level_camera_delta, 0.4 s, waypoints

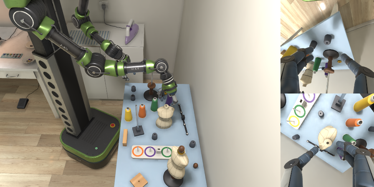R 160 964 825, 0 100 -1, -69 0 72, 46, tips 0 -32 146, 12 31 146, -12 31 147. L -68 1074 1163, 33 88 -35, 59 10 80, 71, tips 0 45 146, 12 -44 147, -12 -43 147. Base. Camera 1977, 0 74 68, 100 0 0

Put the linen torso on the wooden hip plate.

R500544500500500500501i500500500m500500500 L500501500500500500501t500500500i500500500m500500500 B500500500
